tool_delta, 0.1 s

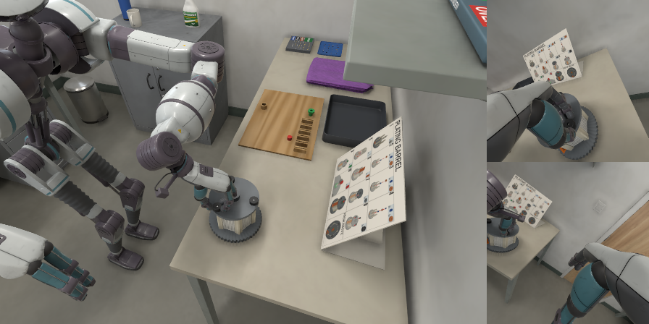R -362 504 193, 0 100 0, 96 0 -27, 119, tips 21 -14 152, 30 130 154, 6 130 155. L -92 689 468, 0 100 0, -99 0 -15, 18, tips 22 -39 153, 34 -78 155, 9 -77 154. Base. Camera 844, -1 73 68, 100 2 0

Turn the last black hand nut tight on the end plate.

R500500500i500500500m500500500 L500500500500500509484t504466486i497516494m499514494 B500500500
